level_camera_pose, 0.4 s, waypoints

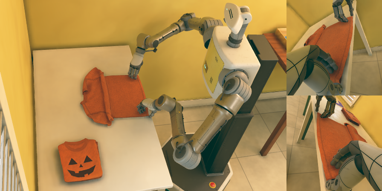R 142 1566 1656, -1 100 -3, -38 -3 -92, 38, tips 14 24 134, 25 78 135, 7 78 136, -11 79 131. L 212 1567 1340, -3 100 2, 74 4 -67, 38, tips 14 -23 134, 25 -78 135, 6 -78 136, -12 -79 131. Base. Camera 2365, 9 72 68, 99 -12 0
R536892664499600497462497408038t500500500i500500500m500500500r500500500 L553892585497600502574504433038t500500500i500500500m500500500r500500500 B500500500

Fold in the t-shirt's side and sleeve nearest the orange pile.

Rt499500500 Lr500501500
